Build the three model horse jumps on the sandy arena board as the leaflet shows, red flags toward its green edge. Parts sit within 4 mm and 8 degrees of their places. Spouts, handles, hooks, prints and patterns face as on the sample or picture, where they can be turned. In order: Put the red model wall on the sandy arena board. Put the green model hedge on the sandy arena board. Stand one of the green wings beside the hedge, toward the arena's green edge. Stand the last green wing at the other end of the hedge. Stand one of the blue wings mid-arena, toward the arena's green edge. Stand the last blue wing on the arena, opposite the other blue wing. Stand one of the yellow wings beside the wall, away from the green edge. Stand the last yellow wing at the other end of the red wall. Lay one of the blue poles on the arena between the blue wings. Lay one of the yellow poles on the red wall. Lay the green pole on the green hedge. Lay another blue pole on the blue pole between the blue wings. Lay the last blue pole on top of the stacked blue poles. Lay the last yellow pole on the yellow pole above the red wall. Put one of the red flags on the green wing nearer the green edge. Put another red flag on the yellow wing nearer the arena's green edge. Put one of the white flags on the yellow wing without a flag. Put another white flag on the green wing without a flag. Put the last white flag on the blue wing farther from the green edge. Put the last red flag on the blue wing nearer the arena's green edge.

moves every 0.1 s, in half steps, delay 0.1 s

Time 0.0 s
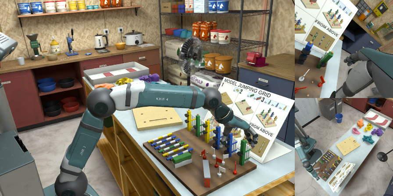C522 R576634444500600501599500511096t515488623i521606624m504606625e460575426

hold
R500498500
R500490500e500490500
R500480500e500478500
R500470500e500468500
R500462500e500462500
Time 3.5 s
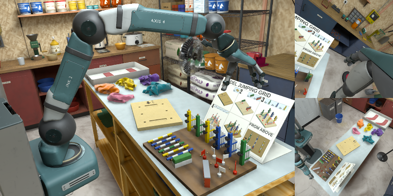C522 R576575444500600501599500511096t515488623i521606624m504606625e460517426

R507506475496500498500t500510501i500490501m500489500
R515514445493500498500t500512501i500488501m500488500
R525522415490502495500t500513501i500487501m500488500
R530528396486500494500t500512500i500489500m500488500
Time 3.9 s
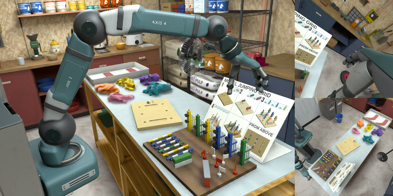C522 R578577436501600497599499511083t515498624i521595626m504596625e461517425

R532532381483500494500t500512500i500489500m500488500
R535536370482500495500t500512500i500490500m500488500
R537536366482500495500t500501500i500499500m500497500
R537538366482500495500t500508500i500496500m500498500
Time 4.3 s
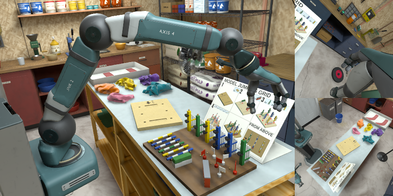C522 R586584411505599486599497511056t515511625i521582626m504582625e466520419

R537536366480500496500t500503500i500496500m500495500
R537536366480498496500m500495500
R537538366479498498500t500502500m500499500
R535536367479496498500t501515498i500490499m500496499
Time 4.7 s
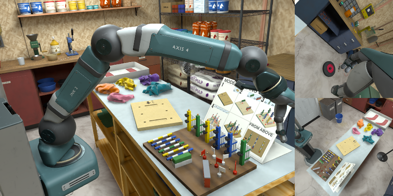C522 R594592383507596473599496512049t515515625i521579626m504578625e475527410

R535536367480496499500t500502500i500498500m500499500
R535536367480496499500t500507499i500494499m500495499
R533536377480496499500t499494500i500504500m500500501
R530532391483496499500t500495500m500501500
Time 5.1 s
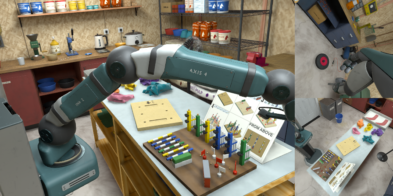C522 R602600355508591459599498515038t515522624i521573625m504576625e485540400

R523524413486496499500
R517516436489498500500m500501500
R508508465
hold
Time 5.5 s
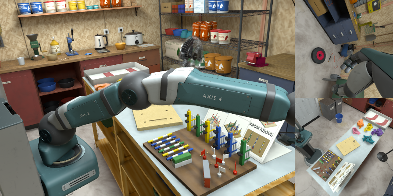C522 R606604339508587452599500517045t515517624i521577625m504577625e492554391

hold
hold
hold
B500500505
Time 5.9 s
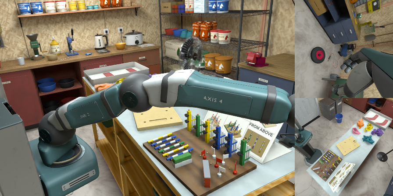C522 R606604338509587451599500517046t515517624i521577625m504577625e493556391

B499500513
B498500523
B498500533
R500500503500498500500 B497500541
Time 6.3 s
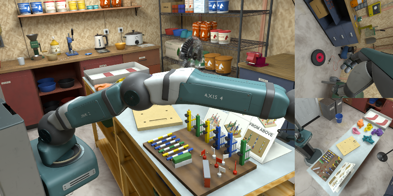C522 R609604347511587452598500522046t515517624i521577625m504577625e493556393

B496500550
B496500557
R499498501500500500500 B496500564
B495500569
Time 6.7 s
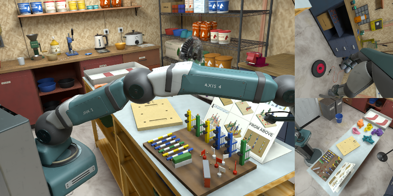C522 R615604372517587453594500534046t515517624i521577625m504577625e494556404

B494500574
B494500579
B494500582
B494499584
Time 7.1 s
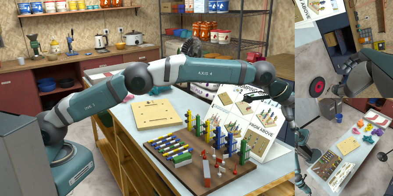C522 R616604421528587459583500556046t515517624i521577625m504577625e492556420

B494499585
B494499584
B495499582
B495499580
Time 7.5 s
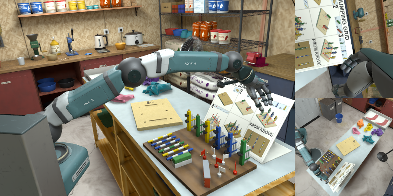C522 R606604470537587467566500575046t515517624i521577625m504577625e485556438

B495499577
B494499571
B495500565
B496500559
